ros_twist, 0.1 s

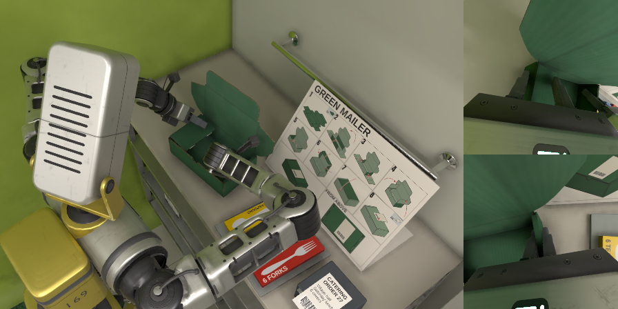R 487 19 40, 57 7 -82, 6 -100 -4, 9. L 474 232 81, 59 -25 -77, 6 -93 35, 46. Base. Camera -44 -507 1036, 42 47 -78, 74 -67 0

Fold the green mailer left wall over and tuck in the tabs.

right_twist: {linear: {x: 0.006, y: 0.004, z: 0.000}, angular: {x: -0.19, y: -0.01, z: -0.01}}
right_gripper: {position: 0.000}
left_twist: {linear: {x: 0.018, y: -0.002, z: -0.085}, angular: {x: 0.84, y: 0.07, z: 0.08}}
left_gripper: {position: 0.046}
cmd_vel: {linear: {x: 0.000, y: 0.000}, angular: {z: 0.00}}
